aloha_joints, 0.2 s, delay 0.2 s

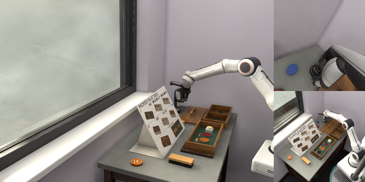R joints 9 39 76 -45 44 56, 821 -173 39, 10 7 -99, 61 -79 1, 44, tips 21 21 177, 21 112 178, 9 62 106, -14 57 94, -30 55 85. Torso joints 367. Base. Camera -90 1534 703, 58 -77 -27, -80 -60 1
[0.157, 0.675, 1.321, -0.790, 0.762, 0.983, 0.32, 0.021, 0.021, 0.177, 0.021, 0.112, 0.178, 0.009, 0.062, 0.106, -0.014, 0.057, 0.094, -0.030, 0.055, 0.085, 0.367, 0.000, 0.000, 0.000]

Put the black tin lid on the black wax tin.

[0.157, 0.696, 1.338, -0.808, 0.723, 1.030, 0.32, 0.021, 0.021, 0.176, 0.022, 0.112, 0.178, 0.009, 0.062, 0.106, -0.014, 0.057, 0.094, -0.030, 0.056, 0.085, 0.367, 0.000, 0.000, 0.000]
